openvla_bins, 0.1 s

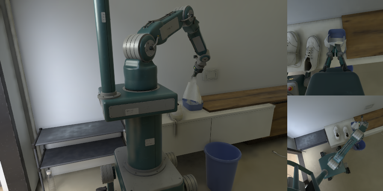R 379 -152 1451, -10 56 82, 98 -10 19, 0. Base. Camera 1052, -3 -96 -29

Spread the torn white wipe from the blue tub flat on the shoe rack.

128 114 124 128 128 128 0 128 128 128
